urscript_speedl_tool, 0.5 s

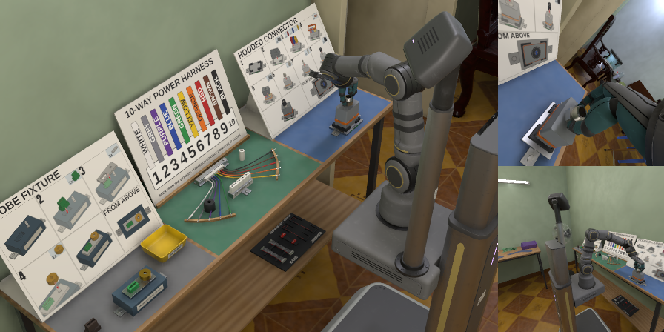R 287 1272 1845, 4 100 3, 65 -5 75, 15, tips 13 20 104, 13 58 105, 5 38 53. Base. Camera 1372, -1 64 77, 100 2 0

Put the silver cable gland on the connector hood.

speedl(in_tool([0.000, -0.001, 0.002, 0.04, -0.09, 1.89]), a=5)
rq_move(255)
set_thumb([0.000, 0.000, 0.000])
set_index([0.000, 0.000, 0.000])
set_middle([0.000, 0.000, 0.000])
set_base([0.000, 0.000, 0.000])
